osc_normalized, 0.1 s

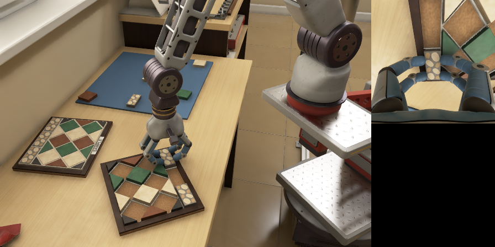R 793 -33 18, 0 0 -100, 99 -12 0, 24, tips 18 -20 130, 18 20 131, -18 20 131, -18 -20 131. Base. Camera 1085 645 670, -37 -72 -59, -89 46 0

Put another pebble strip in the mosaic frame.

[0.000, 0.000, 0.000, 0.000, 0.000, 0.000, 0.61, 0.000, -0.013, 0.000, 0.000, 0.012, 0.000, 0.000, 0.012, 0.000, 0.000, -0.013, 0.000, 0.000, 0.000, 0.000]
